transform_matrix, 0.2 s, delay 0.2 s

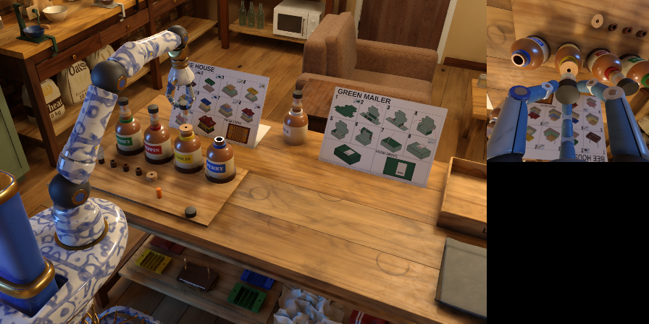R 599 -65 293, 3 0 -100, 34 94 1, 33, tips 0 -24 146, 20 12 145, -23 12 146. Base. Camera -624 -884 1118, 72 34 -60, 43 -90 0
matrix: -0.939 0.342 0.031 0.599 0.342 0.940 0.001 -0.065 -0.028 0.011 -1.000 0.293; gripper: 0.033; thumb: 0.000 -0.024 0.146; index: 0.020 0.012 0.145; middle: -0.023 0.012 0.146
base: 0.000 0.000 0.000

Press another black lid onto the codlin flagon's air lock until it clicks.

matrix: -0.939 0.342 0.027 0.599 0.342 0.940 -0.008 -0.064 -0.029 0.002 -1.000 0.287; gripper: 0.018; thumb: -0.001 -0.009 0.140; index: 0.001 0.000 0.135; middle: -0.003 0.002 0.137
